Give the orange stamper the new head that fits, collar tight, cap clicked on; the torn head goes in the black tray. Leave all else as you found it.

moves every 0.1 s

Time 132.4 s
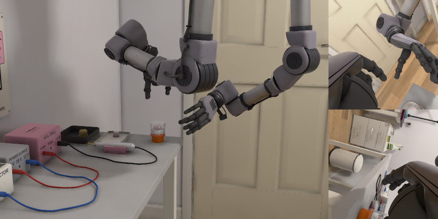C513 R520599621411542485515496401096t515487623i526605624m505607625r484606621l460603603e612542609 L496570614500600500439500421051t515498624i525409626m505457574r489460566l473462559e522543535

R508494501
hold
hold
hold
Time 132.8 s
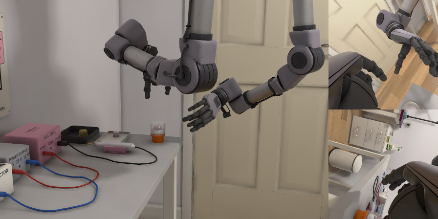C513 R522598621410542484515496401096t515488623i526605624m505607625r484606621l460603603e614542609 L496570614500600500439500421051t515498624i525409626m505457574r489460566l473462559e522543535

hold
hold
hold
hold
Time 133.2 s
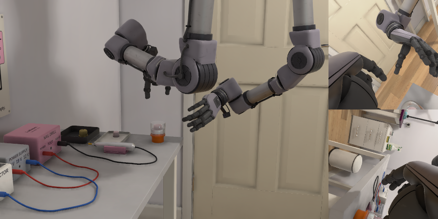C513 R522598621410542484515496401096t515488623i526605624m505607625r484606621l460603603e614542609 L496570614500600500439500421051t515498624i525409626m505457574r489460566l473462559e522543535

hold
